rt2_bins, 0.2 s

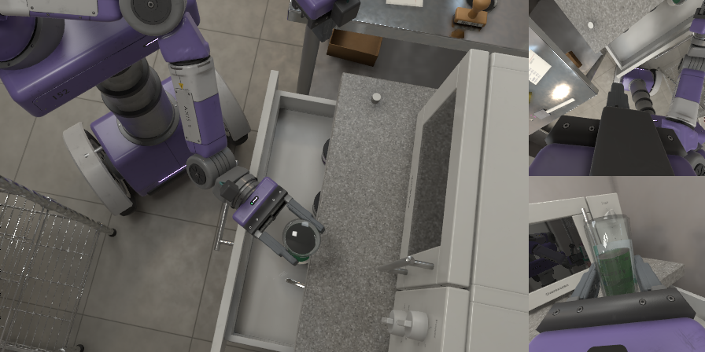R 629 99 232, 95 25 16, 27 -96 -11, 60. L 378 296 371, 0 0 -100, 0 -100 0, 0. Camera 675 -11 1040, -22 14 -97, 56 83 0

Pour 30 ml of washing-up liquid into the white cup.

0 127 132 129 119 125 128 119 128 128 128 128 128 128 255
